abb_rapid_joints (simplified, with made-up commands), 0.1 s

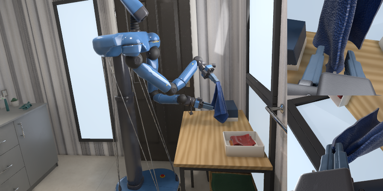R joints -48 41 87 -58 -111 148, 572 72 351, 60 -51 -62, -46 40 -79, 4. L joints -30 -13 110 -52 -39 55, 534 83 154, 96 2 -28, 2 -100 0, 38. Torso joints 708. Base. Camera 639 -1604 712, -34 91 -25, 94 32 -11
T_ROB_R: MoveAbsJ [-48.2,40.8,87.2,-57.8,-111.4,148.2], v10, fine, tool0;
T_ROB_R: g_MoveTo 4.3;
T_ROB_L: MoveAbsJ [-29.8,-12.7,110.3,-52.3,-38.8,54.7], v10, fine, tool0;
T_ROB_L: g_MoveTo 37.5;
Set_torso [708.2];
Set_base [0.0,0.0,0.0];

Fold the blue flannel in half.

T_ROB_R: MoveAbsJ [-48.2,40.8,87.2,-57.8,-111.4,148.3], v10, fine, tool0;
T_ROB_R: g_MoveTo 4.1;
T_ROB_L: MoveAbsJ [-29.8,-12.6,110.4,-52.1,-38.8,54.5], v10, fine, tool0;
T_ROB_L: g_MoveTo 30.5;
Set_base [0.0,0.1,0.0];
